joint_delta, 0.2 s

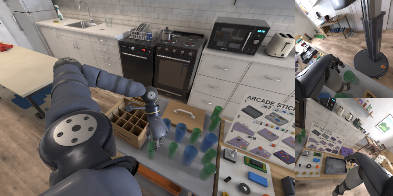R joints 108 57 -68 122 -95 101 -118, 450 -217 1270, 0 0 -100, 100 0 0, 96, tips 15 -12 123, 21 106 124, 4 106 125, -13 107 122, -28 104 102. L joints 85 87 -110 124 116 -61 -72, 283 287 944, -16 1 -99, 11 99 0, 33, tips 15 -14 124, 15 -79 126, 6 -44 74, -10 -40 66, -22 -39 60. Torso joints 757. Base. Head 54 42. Camera 98 68 1475, 43 60 -67, 81 -58 0

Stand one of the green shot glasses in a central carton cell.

L468480485479490538477501t500500500i500500500m500500499r500499500l501500500 B500500500 E500500
